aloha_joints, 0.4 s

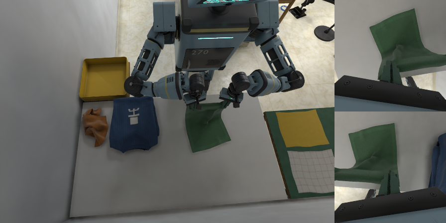R joints 77 32 -72 126 67 -101 69, 362 -94 237, 18 6 -98, 30 -95 -1, 4. L joints 78 31 -73 125 -113 100 67, 362 87 237, 18 -7 -98, -34 -94 1, 3. Torso joints 510. Base. Camera 712 -270 1114, -35 2 -94, 5 100 1
[1.356, 0.546, -1.272, 2.185, -1.968, 1.752, 1.173, 0.03, 1.346, 0.561, -1.262, 2.192, 1.169, -1.763, 1.209, 0.03, 0.510, 0.000, 0.000, 0.000]

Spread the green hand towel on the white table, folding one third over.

[1.331, 0.529, -1.393, 2.228, -1.922, 1.742, 1.281, 0.03, 1.320, 0.559, -1.381, 2.241, 1.221, -1.734, 1.307, 0.00, 0.509, 0.000, 0.000, 0.000]
